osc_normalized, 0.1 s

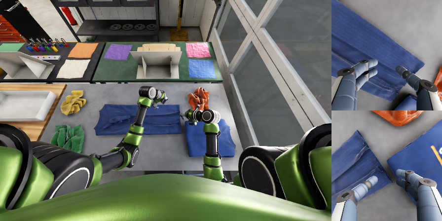R 418 -153 928, 17 8 -98, -46 -88 -14, 40, tips 0 -29 145, 12 28 147, -12 28 147. L 548 42 927, 8 0 -100, 49 -87 4, 40, tips 0 29 145, 12 -28 147, -12 -28 147. Base. Head 0 62. Camera 97 0 1683, 47 0 -88, 0 -100 0

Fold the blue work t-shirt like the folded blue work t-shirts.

[-0.030, 0.049, -0.054, -0.019, 0.031, 0.077, 0.37, 0.000, 0.000, 0.000, 0.000, 0.000, 0.000, 0.000, 0.000, 0.000, 0.036, -0.094, -0.055, 0.004, 0.016, -0.087, 0.37, 0.000, 0.000, 0.000, 0.000, 0.000, 0.000, 0.000, 0.000, 0.000, 0.000, 0.000, 0.000, 0.000, 0.000]
